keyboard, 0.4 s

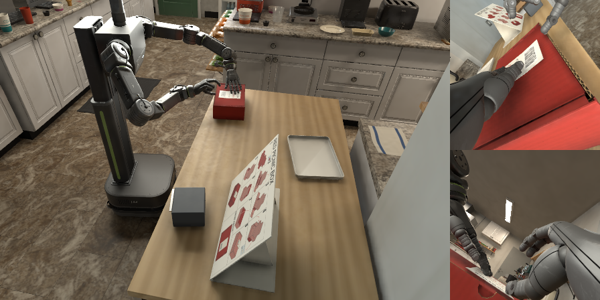R -26 757 1427, 91 40 13, 41 -91 0, 45, tips 12 11 105, 20 68 105, 5 69 105, -8 34 55, -18 33 50. L 53 824 1531, 5 98 -17, -16 17 97, 25, tips 47 -87 63, 22 -120 82, 3 -130 85, -15 -121 83, -34 -103 71. Base. Camera 1757, 2 63 77, 100 -3 0

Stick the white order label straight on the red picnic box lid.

R> a8 r34 s74 z36 thumb 0 -15 -1 index -1 13 0 middle 0 15 0 L> a25 r31 s5 e2 x9 index 2 -3 -3 middle 1 2 1 ring 0 3 2
